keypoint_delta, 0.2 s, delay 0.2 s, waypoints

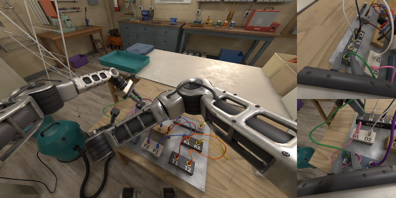R -137 430 240, -4 74 67, 100 0 6, 26. L -57 431 425, 66 74 -15, -21 -1 -98, 26. Base. Head 0 45. Camera 1292, 0 71 71, 100 0 0

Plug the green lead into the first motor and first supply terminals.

R515332489470499488481500505 L484330505499501494502500507 B500500500
